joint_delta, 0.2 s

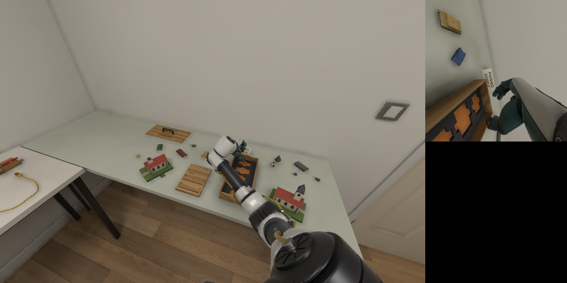R joints 22 32 80 -21 -81 21, 455 -598 94, -34 -51 -79, 77 -63 8, 47, tips 15 16 124, 23 78 126, 7 78 125, -10 40 66, -21 39 59. Torso joints 334. Base. Head -40 34. Camera 81 -62 649, 60 -53 -60, -64 -76 3

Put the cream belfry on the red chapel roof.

R470572477571504542499t500500500i500500500m500500500r500500500l500500500 B500500500
